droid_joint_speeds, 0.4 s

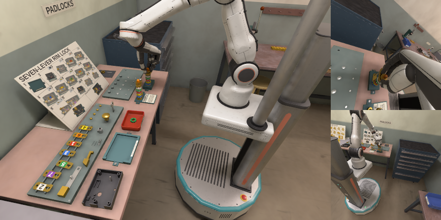R joints -15 21 100 -64 97 102, 572 -6 948, 1 -3 -100, -24 -97 3, 19, tips 20 46 176, 34 86 178, 9 87 178, -14 60 80, -31 60 72. Torso joints 476. Base. Camera 142 845 1443, 26 -72 -65, -93 -36 3

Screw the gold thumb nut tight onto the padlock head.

[0.31, 0.55, -0.85, 0.16, 1.26, 0.54, 0.97, 0.000, 0.000, 0.000, 0.000, 0.000, 0.000, 0.000, 0.000, 0.000, 0.000, 0.000, 0.000, 0.000, 0.000, 0.000, 0.000, 0.000, 0.000, 0.000]
